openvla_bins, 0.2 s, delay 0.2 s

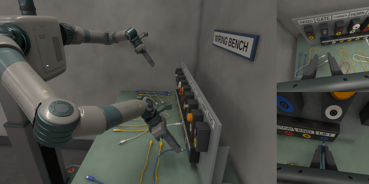R 175 252 752, 61 75 25, -11 39 -92, 12. L 103 -201 1215, 60 76 24, -11 38 -92, 34. Base. Camera 607, -3 -92 -38

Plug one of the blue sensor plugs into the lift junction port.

135 128 126 128 128 128 1 128 128 128 128 128 128 69 128 128 128
